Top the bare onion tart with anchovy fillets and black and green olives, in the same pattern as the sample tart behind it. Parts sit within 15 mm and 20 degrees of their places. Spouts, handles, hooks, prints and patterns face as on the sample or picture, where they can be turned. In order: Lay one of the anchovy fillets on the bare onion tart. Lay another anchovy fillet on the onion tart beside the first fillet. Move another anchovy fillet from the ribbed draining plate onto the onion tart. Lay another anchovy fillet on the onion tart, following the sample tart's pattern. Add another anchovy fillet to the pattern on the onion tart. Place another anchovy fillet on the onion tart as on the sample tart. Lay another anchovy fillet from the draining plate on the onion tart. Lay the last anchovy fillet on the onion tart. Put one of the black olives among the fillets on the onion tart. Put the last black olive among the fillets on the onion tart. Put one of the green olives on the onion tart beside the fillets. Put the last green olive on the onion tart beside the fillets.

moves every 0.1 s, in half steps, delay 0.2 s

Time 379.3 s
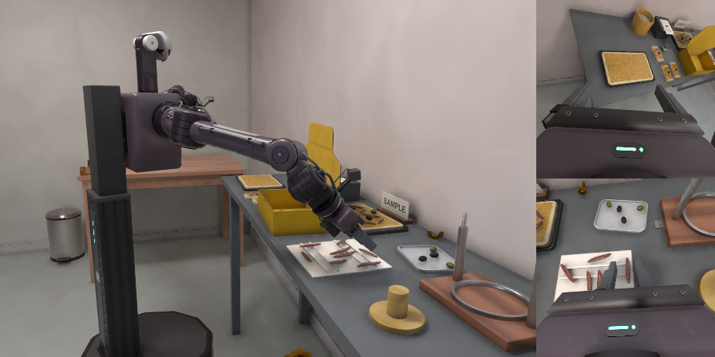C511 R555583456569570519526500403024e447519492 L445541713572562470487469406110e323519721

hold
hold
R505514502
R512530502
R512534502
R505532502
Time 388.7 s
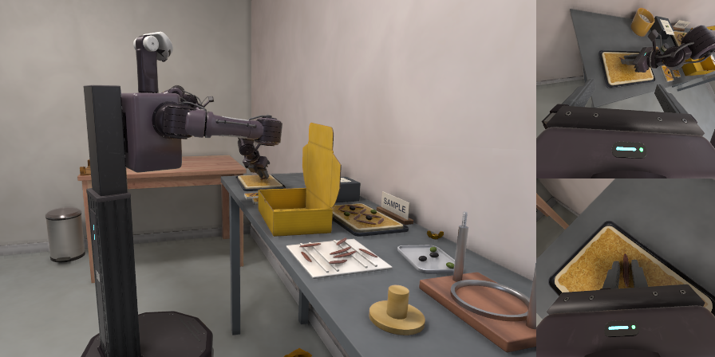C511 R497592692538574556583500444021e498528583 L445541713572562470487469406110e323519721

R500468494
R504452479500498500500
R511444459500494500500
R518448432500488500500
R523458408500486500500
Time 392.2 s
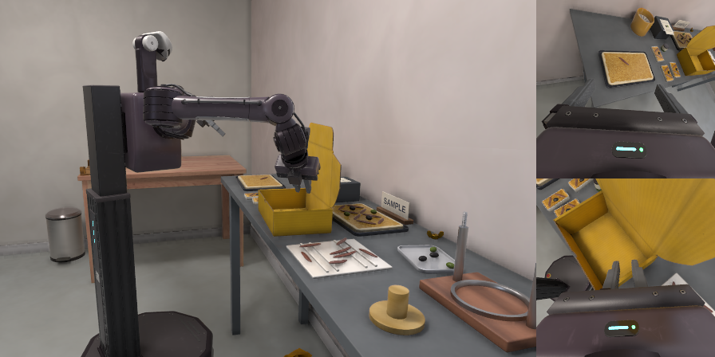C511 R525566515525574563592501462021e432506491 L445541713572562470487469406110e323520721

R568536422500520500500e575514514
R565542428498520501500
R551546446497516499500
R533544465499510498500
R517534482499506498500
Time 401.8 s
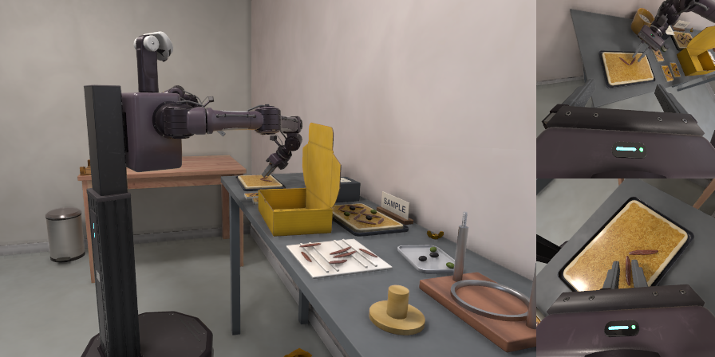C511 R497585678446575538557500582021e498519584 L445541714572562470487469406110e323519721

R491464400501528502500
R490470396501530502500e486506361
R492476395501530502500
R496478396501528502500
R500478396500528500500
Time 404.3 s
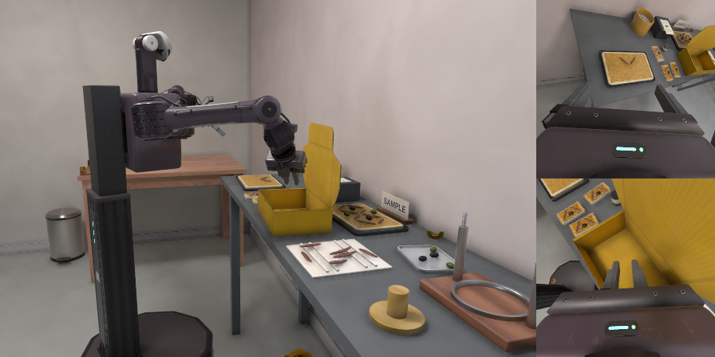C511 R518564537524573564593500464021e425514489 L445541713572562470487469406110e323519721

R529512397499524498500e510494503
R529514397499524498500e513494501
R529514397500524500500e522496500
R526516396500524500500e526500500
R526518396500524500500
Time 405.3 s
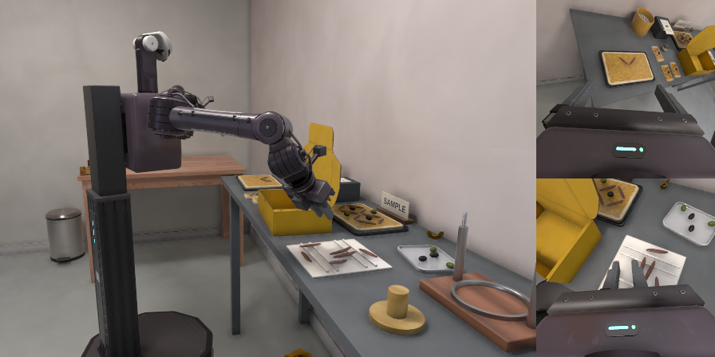C511 R535573478551572547567501426021e436511490 L445541713572562470487469406110e323519721

R511536448497512499500
R505532474
R499524492500502500500
R497512499500502500500
R498504501
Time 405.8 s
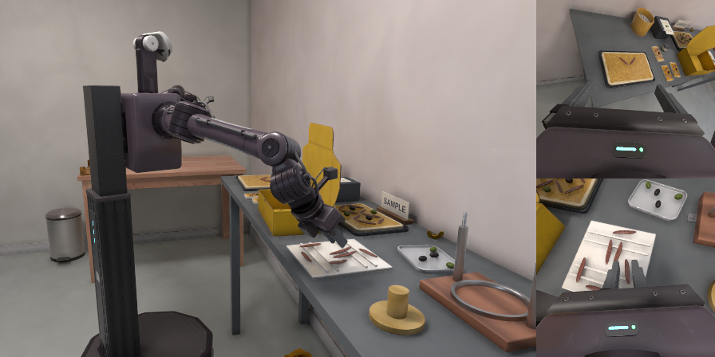C511 R539583460557572539557500418021e447515492 L445541713572562470487469406110e323519721

hold
hold
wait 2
R496498502
R495498504
hold
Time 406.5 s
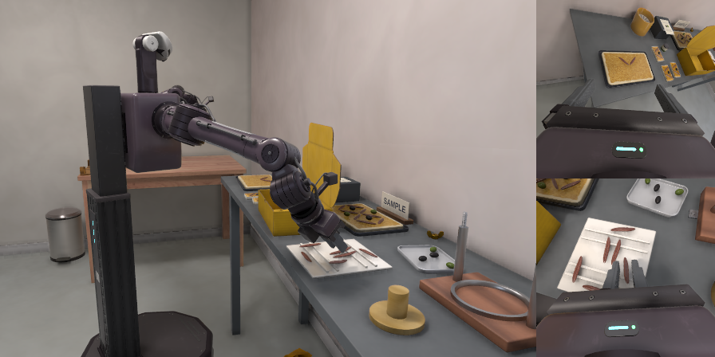C511 R539585460557572539556500417021e448517492 L445541713572562470487469406110e323519721

hold
hold
R502512504500496500500
R505526507500494500500
R506530508500494500500e525518507
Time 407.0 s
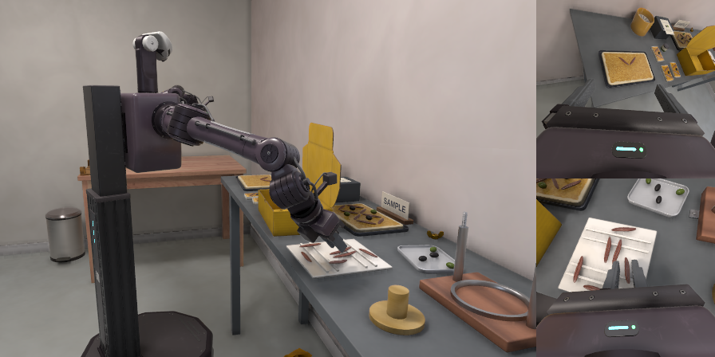C511 R539585460557572539556500417021e447517492 L445541713572562470487469406110e323519721

R502528504e518518506
R499520503e508514503
R496510500
hold
R496498502
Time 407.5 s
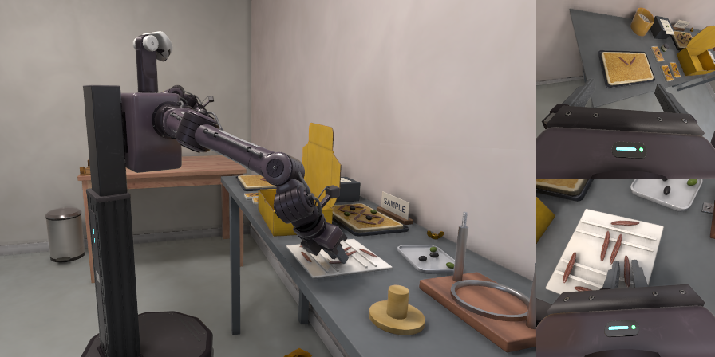C511 R540593462556572541559500419021e451521494 L445541713572562470487469406110e323519721

R498498501500500500488
R498498501
hold
hold
hold
hold
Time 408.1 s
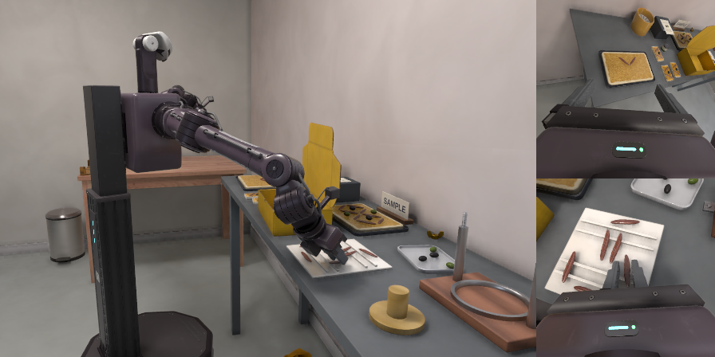C511 R540593462556572541559500419016e451521494 L445541713572562470487469406110e323519721

hold
hold
R498484501
R496466502
R493448509500498500500
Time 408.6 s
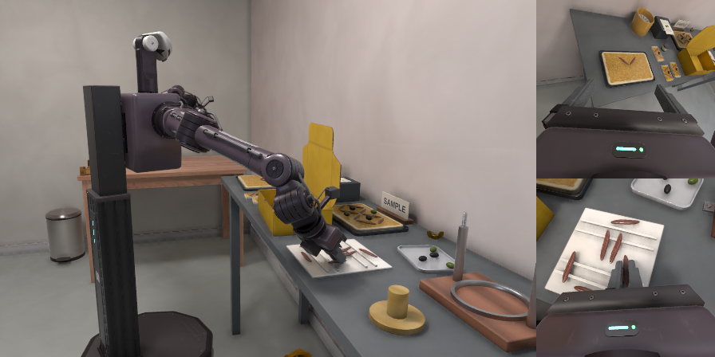C511 R540593462556572541559500419010e451521494 L445541713572562470487469406110e323519721

R490434523500494500500
R482432551500488500500
R475436575500482500500
R470446590500478500500e446480490
R468460600500476500500e449490493
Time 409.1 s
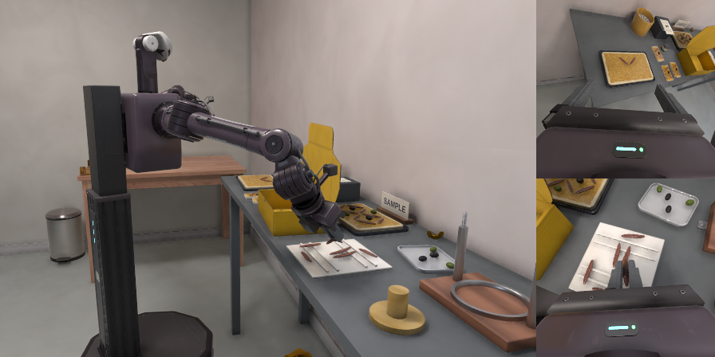C511 R538580467553573543563500422010e445513492 L445541713572562470487470406110e323519721

R466470602500476500500e455496497
R466476602500474500500e462496496
R465478603500474500500e470498500
R463480604501474502500e476500499
R463484604501472502500e481502497
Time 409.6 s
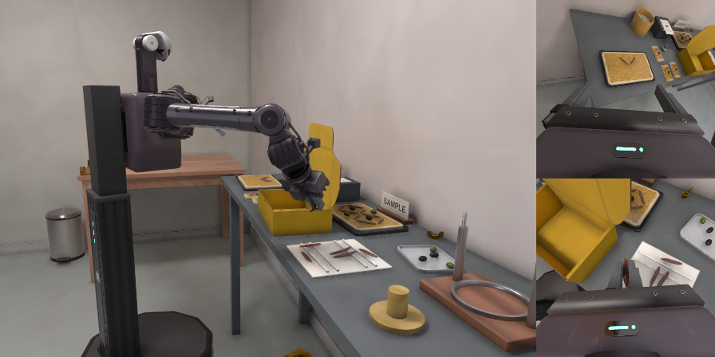C511 R530569494542573553579499438010e430510490 L445541713572562470487470406110e323519721

R465486603500472500500e489502500
R462490602500472500500e494506500
R462492602500472500500
R463494604500472500500
R463498604500472500500
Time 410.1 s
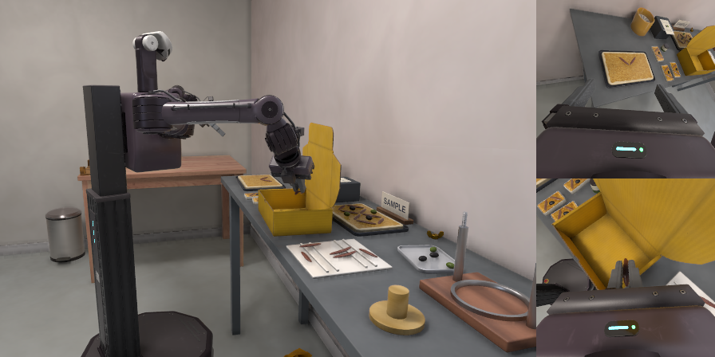C511 R520565523527574561592499460010e425510490 L445541713572562470487469406110e322519721

R465500603501472502500e523512497
R464502601501472502500e533516502
R464504601500470500500e538510502 Le503506501
R464506601500470500500e545506503
R466508602498472501500e556506505
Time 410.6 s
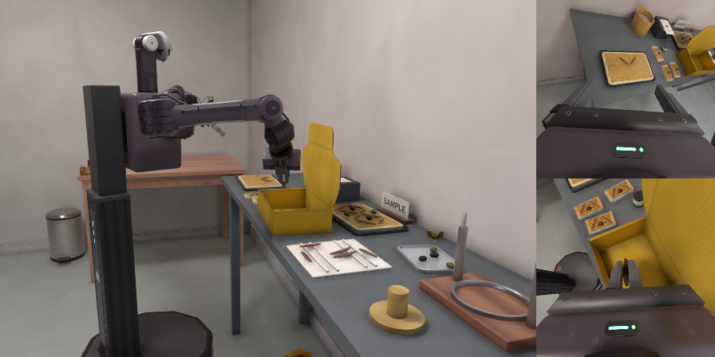C511 R510565552509575566599500486010e429513489 L445541713572562470487469406110e322518721

R468508602497472499500e566512508
R468510602499470498500
R468512602500470500500
R470512601500470500500
R472512600500470500500
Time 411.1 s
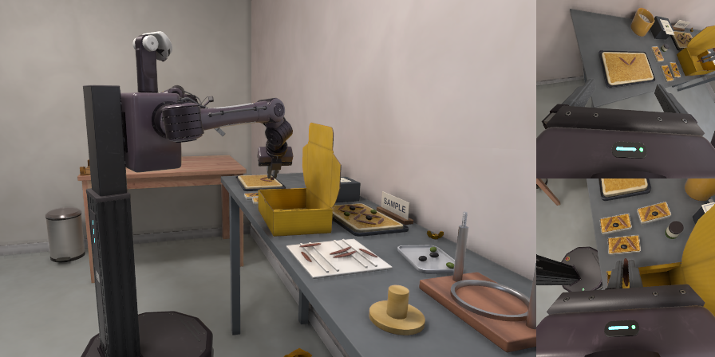C511 R501568581491576564599499515010e446515492 L445541713572562470487469406110e322519721

R475514601500472500500
R475514603499472498500
R477514601499470498500
R478514600500470500500
R481514601500472500500e587518601
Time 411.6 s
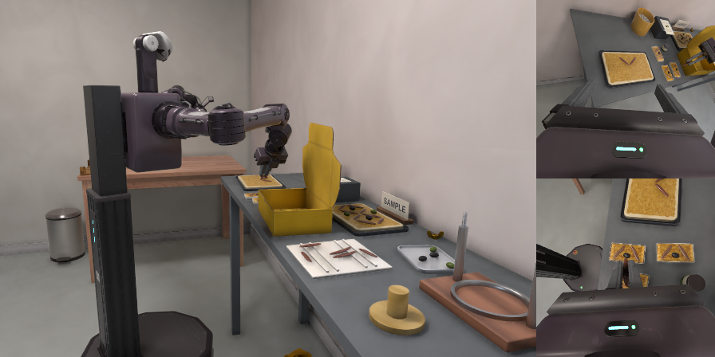C511 R494572610473577558591500542010e472518505 L445541713572562470487469406110e322519721

R484514602499472498500e576512611
R484512602499470498500e565504620
R485514601499470498500e555504629
R489518600499472498500e541504632
R489524595499472498500e524498631
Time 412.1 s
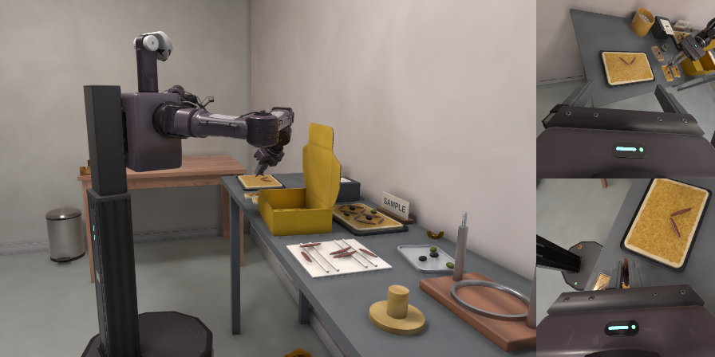C511 R489576639457577547575500567010e495522534 L445541713572562470487469406110e322518721

R491534577501478497500
R494542554502484499500
R496542528500492500500
R499536509
R500524500502500499500
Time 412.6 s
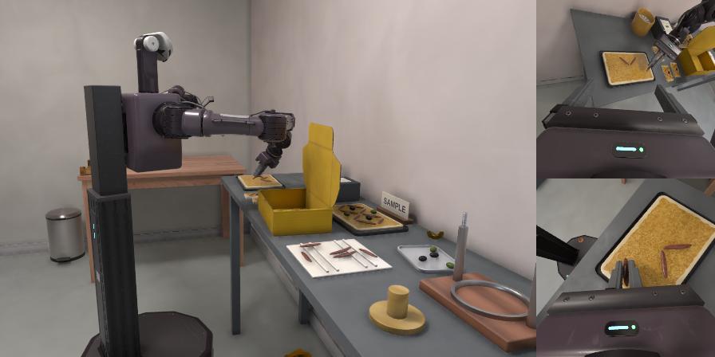C511 R487585662448578536557500582010e501523565 L445541714572562470487469406110e322519721

R498514496502500499511
R498506496
hold
hold
hold
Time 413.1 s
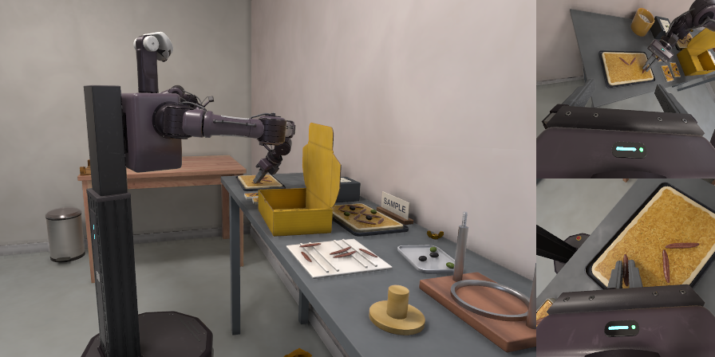C511 R487591664448578535556500583010e501526568 L445541713572562470487469406110e322519721

hold
hold
hold
hold
hold
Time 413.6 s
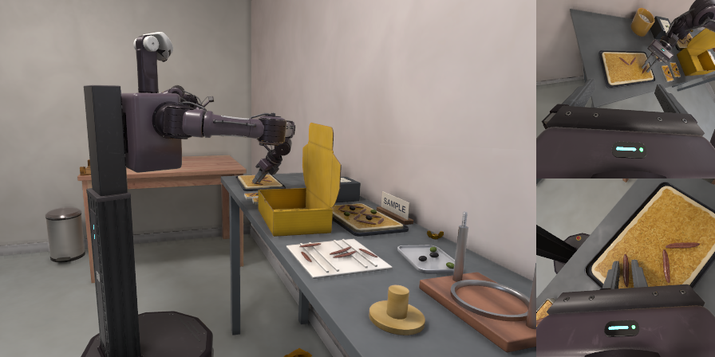C511 R487591664448578535556500583021e501526568 L445541713572562470487469406110e322519721

R500500496
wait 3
R500484496
R500470494
R501456480500506500500
R503450460500514500500
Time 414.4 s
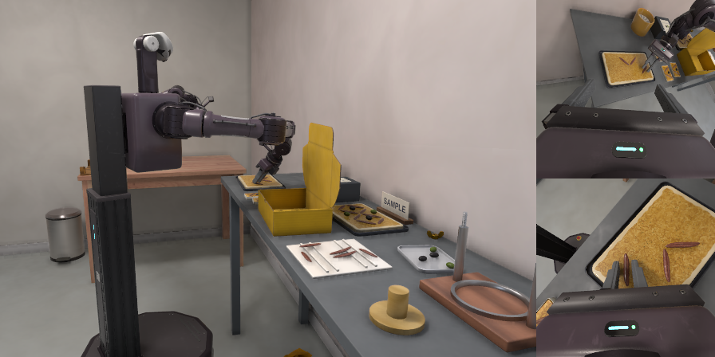C511 R487590663448578535556500583021e501525567 L445541713572562470487469406110e322519721

R509456432499522498500
R512470409499530498500
R513480400500534500500
R514486397498534501500
R515486399497534499500
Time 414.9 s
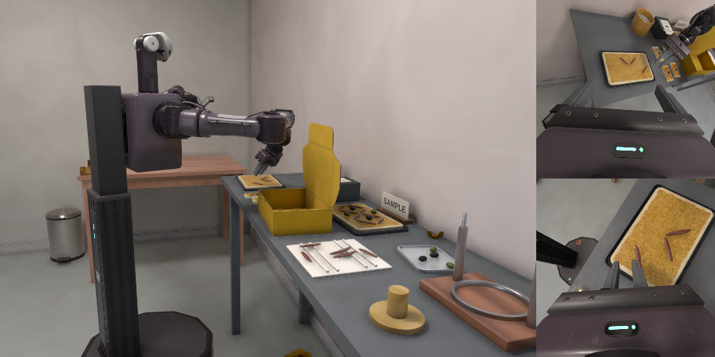C511 R489579650456579543569499572021e499523547 L445541713572562470487469406110e322519721

R515484401497534499500
R517480400497534499500
R517478400498534501500
R517478400498534501500
R519478399497534499500
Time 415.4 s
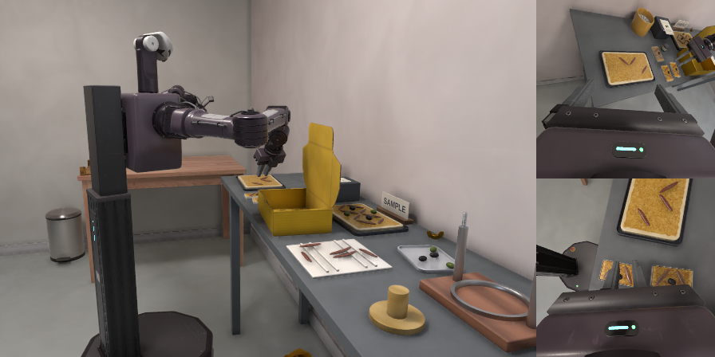C511 R494575621473580554589499545021e482521515 L445541713572562470487469406110e322519721

R519478399497534499500
R519476399498534501500
R520476401498534501500e410494461
R520480401497534499500e414502470
R521482398498534501500
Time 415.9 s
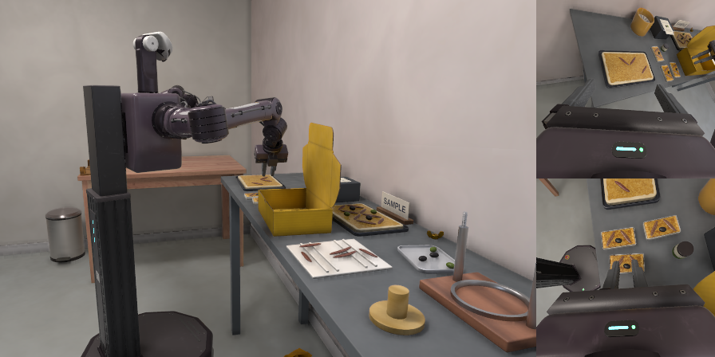C511 R499569593492581558599500513021e456515495 L445541713572562470487469406110e323519721

R521482398496536502500
R523484398496536502500
R521488398498536501500e438502495
R523490398497536499500
R523494398497534499500
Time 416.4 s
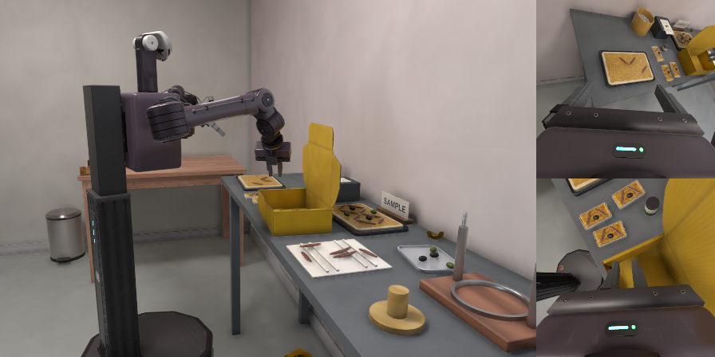C511 R506564565512582556598500479021e432514490 L445541713572562470487469406110e322518721

R522500396498536501500
R522504396496536502500e468496502
R523508398496536502500e477502501
R521514398498536501500
R521520398498536501500
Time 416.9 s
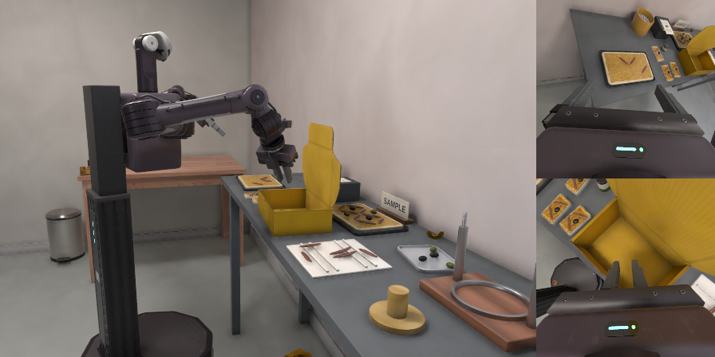C511 R512563536529583547585500447021e419514490 L445541713572562470487469406110e323519721

R521524398498534501500
R520530401498534501500e498506501
R519536404498534501500e502510499 Le503504501
R518542406498532501500e506510500
R517546411499532503500
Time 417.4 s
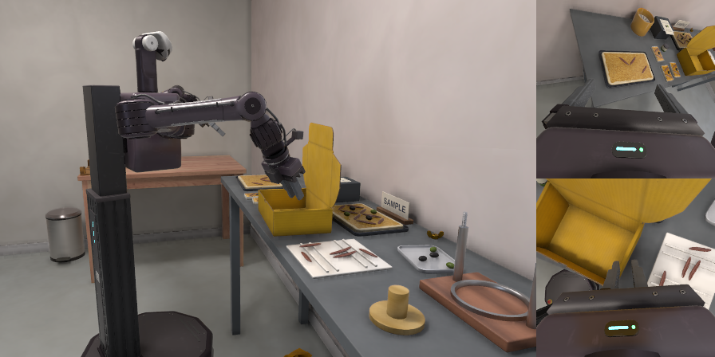C511 R519569508542584534562500422021e415514490 L445541713572562470487469406110e322518721

R515542427498526501500
R509536444498520501500
R503526466498512501500
R501518487498506501500
R500510496
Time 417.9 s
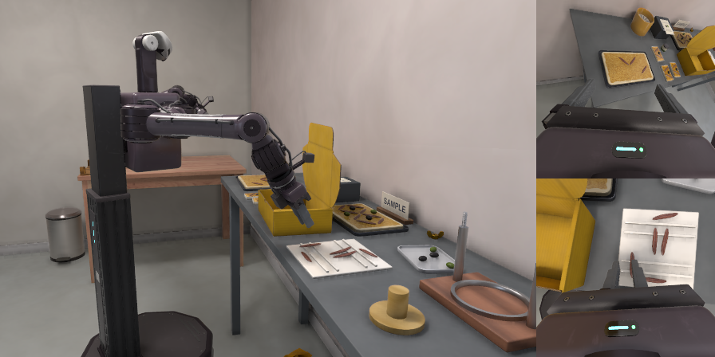C511 R524581486548585521539501408021e418516490 L445541713572562470487469406110e323519721

R497504499
hold
hold
R498498501
hold
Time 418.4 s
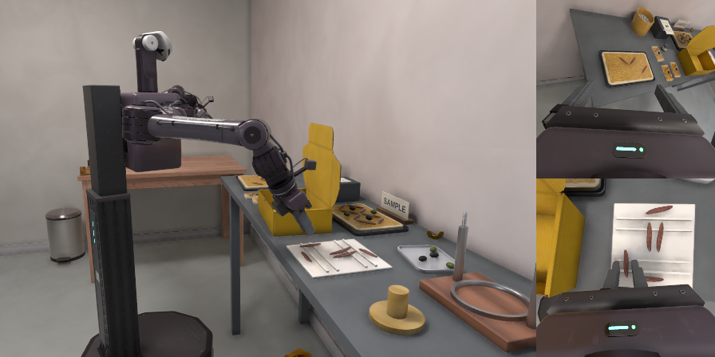C511 R524584484548586519537500407021e419516490 L445541713572562470487469406110e323519721

hold
hold
R496498502
R497498503
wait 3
R508512503500502500500
R516528507e516518498
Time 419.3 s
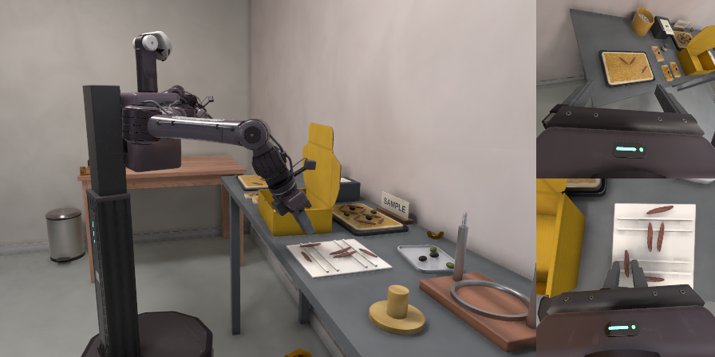C511 R524584484548586519537500407021e418516490 L445541713572562470487469406110e323519721

R515534505501502497500 Le500502500
R508532503
R500522500
R498512501
R498504501
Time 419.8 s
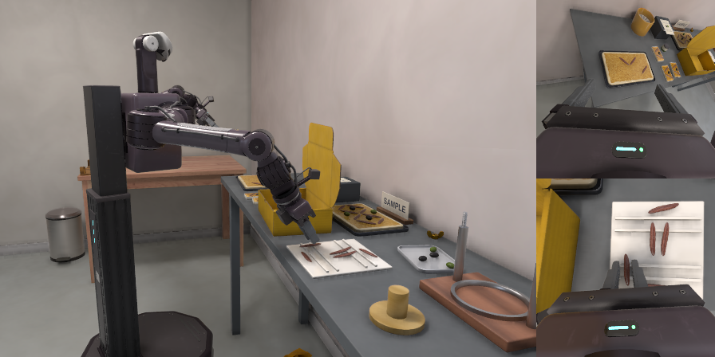C511 R527591485549585519535500406021e421520489 L445541713572562470487470406110e323520721

hold
hold
R497498499500500500488
hold
hold
hold
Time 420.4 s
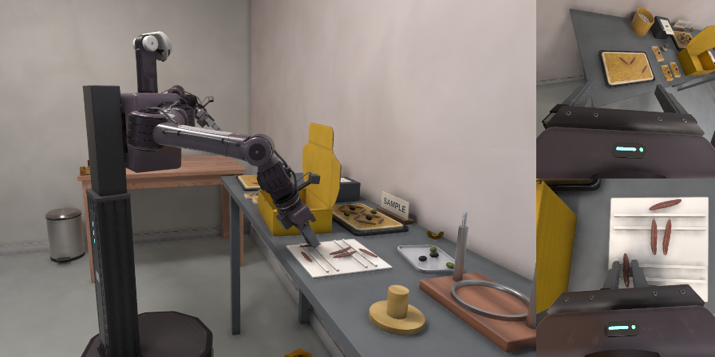C511 R527593485549585519535500406021e421520489 L445541713572562470487469406110e323520721

hold
hold
hold
hold
R496484502
R497466503
